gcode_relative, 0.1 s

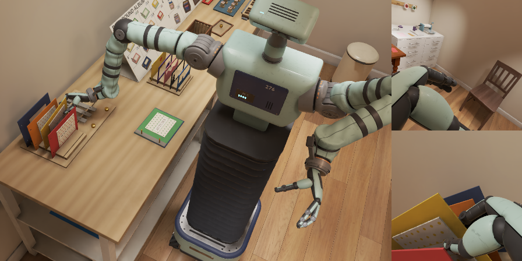R 271 -694 132, 97 -1 -26, 1 -100 8, 0, tips 12 32 104, 21 44 106, 5 46 105. L 497 205 498, 68 -58 -44, -61 -78 9, 81, tips 13 10 103, 18 -89 104, 3 -89 105. Base. Camera 1059 99 1322, -62 -18 -76, -41 90 11

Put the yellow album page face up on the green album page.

T1 G91 G1 X1.5 Y0.1 Z15.8 A0.0 B0.0 C0.0 S0.0
